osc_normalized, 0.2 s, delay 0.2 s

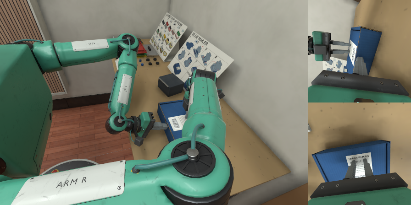R 682 -15 83, 3 0 -100, -1 -100 0, 24. L 565 -12 61, 95 -3 -32, -32 0 -95, 0. Base. Camera 365 -372 573, 27 68 -68, 95 -29 8

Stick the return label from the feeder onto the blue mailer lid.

[-0.129, 0.002, -0.005, 0.000, 0.000, 0.000, 0.56, 0.000, 0.000, 0.000, 0.000, 0.000, 0.000, 1.00, 0.000, 0.000, 0.000]
